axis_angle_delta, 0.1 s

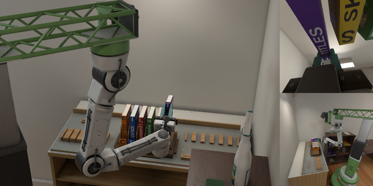R 682 181 255, 57 74 35, -79 61 0, 24. Base. Camera -177 -1275 1260, 39 79 -48, 90 -44 0

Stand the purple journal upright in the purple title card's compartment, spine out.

position: -0.5 -0.7 -4.0; rotation: 0.80 -0.60 0.01 6.0; gripper: 0.0
base: 0.0 0.0 0.0
